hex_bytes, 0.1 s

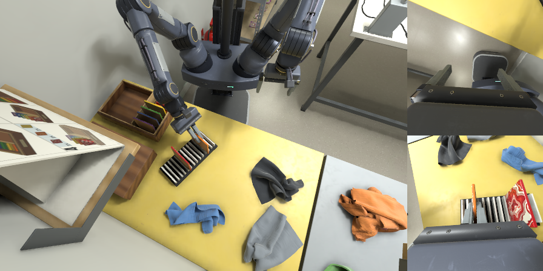R -48 709 313, 48 73 -49, -71 0 -71, 7. L 254 629 481, 0 100 0, -99 0 16, 110. Base. Camera 801, -4 91 42, 100 4 0

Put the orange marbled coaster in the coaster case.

800800800800800800F4C800800800800800800000800800800
